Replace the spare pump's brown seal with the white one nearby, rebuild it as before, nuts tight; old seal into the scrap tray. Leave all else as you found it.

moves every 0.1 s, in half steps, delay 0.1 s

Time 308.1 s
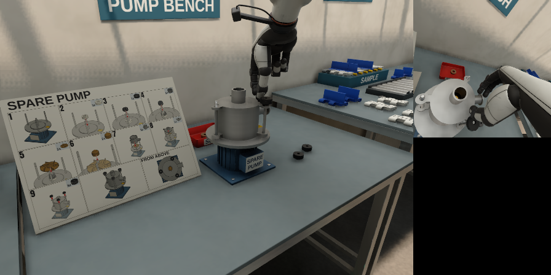C524 R541552442500600500499500600040t532540675i534601678m509602678r486557594l470556584e627436368

R503504452t489487502
R476504456t494482503
R460502473t501480503
R450502498t509484503
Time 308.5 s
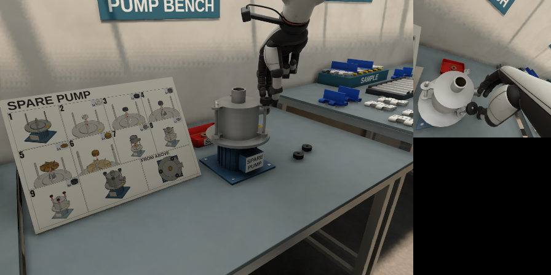C524 R543552434500600500499500600040t510540674i534601678m509602678r486557594l470556584e630435366

R458502523t512494502
R480500541t511502501
R505498545t508507500
R528498538t503510499
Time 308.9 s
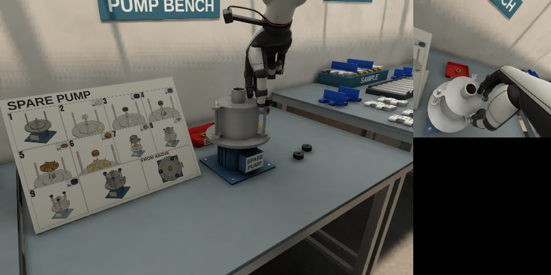C524 R534552436501600500498500600061t522519678i534601678m509602678r486557594l470556584e623437369

R544498521t498513499
R552500496t493511499
R552500474t490508499
R541500453t487497500
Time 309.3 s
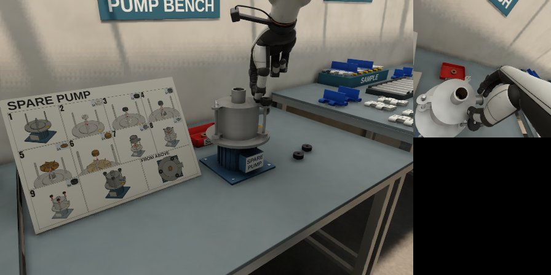C524 R540552441500600500500500600042t536538676i534601678m509602678r486557594l470556584e626436369

R512504443t486488502
R474504448t489482503
R458502461t495481503
R471500470t502487502
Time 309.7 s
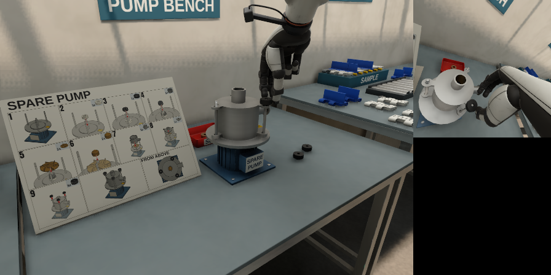C524 R543552432500600500499500600042t514538675i534601678m509602678r486557594l470556584e631435365

R495500480t505496501
R503498492t506502500
Rt505505500
hold
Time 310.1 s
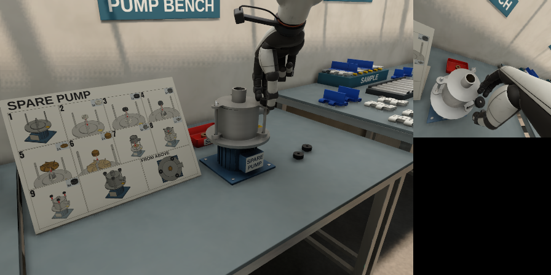C524 R539552428500600500499500600052t518528677i534601678m509602678r486557594l470556584e629435365

hold
R502488499
R502474499
R502452499
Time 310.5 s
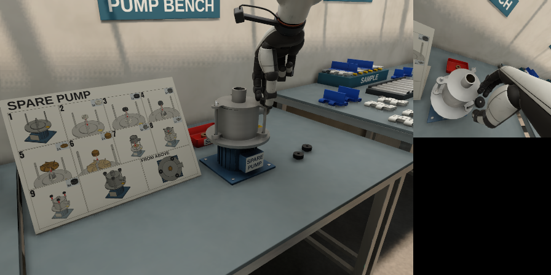C524 R539552428500600500499500600048t521532677i534601678m509602678r486557594l470556584e629435365

R508440503500498500500
R536458518
R566488534500496500500
R584518543
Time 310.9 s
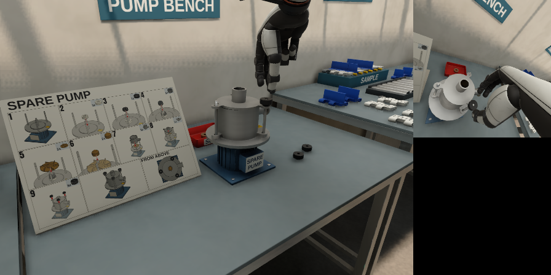C524 R542541429500600500497500600048t521532677i534601678m509602678r486557594l470556584e636434363

R586536542500498500500
R581550540500498500500
R578560539502496499500
R568572533502496499500
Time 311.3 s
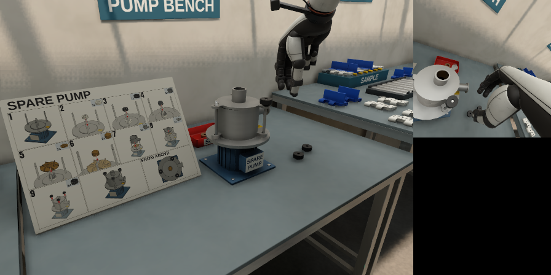C524 R559548438500600499495501600048t521532677i534601678m509602678r486557594l470556584e644433360

R555582526
R541592520502498499500
R527598513503496501500
R513604504503496501500
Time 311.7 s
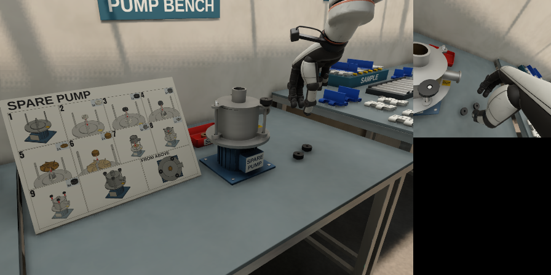C524 R571565445500600499492501600048t521532677i534601678m509602678r486557594l470556584e640434364

R504602500
R501592497502498499500
R499576498501496502500
R499552498
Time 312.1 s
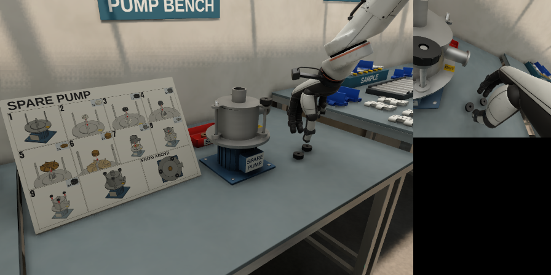C524 R573587446501600499490501599048t521532677i534601678m509602678r486557594l470556584e626438376

R501534497
R499514498
hold
hold
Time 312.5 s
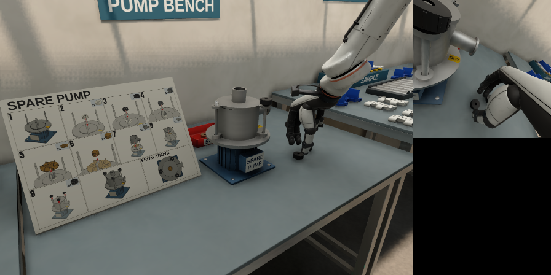C524 R573595445500600499489501599048t521532677i534601678m509602678r486557594l470556584e620441381

hold
R502506499
R502516499
R502528499
